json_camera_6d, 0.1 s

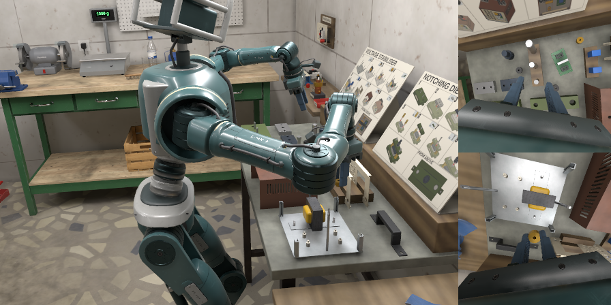R 296 73 1177, 5 92 38, -47 -31 83, 21. L 278 -181 1624, 36 81 46, -25 56 -79, 44. Base. Camera 1524, -4 -92 -38
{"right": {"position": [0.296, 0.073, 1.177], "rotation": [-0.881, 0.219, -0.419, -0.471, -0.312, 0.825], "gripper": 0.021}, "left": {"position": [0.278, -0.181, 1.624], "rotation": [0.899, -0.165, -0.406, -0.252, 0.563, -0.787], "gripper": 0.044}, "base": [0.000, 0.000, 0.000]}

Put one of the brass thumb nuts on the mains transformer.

{"right": {"position": [0.290, 0.111, 1.189], "rotation": [-0.866, 0.222, -0.449, -0.499, -0.312, 0.809], "gripper": 0.016}, "left": {"position": [0.278, -0.181, 1.624], "rotation": [0.899, -0.165, -0.406, -0.252, 0.564, -0.787], "gripper": 0.044}, "base": [0.000, 0.000, 0.000]}
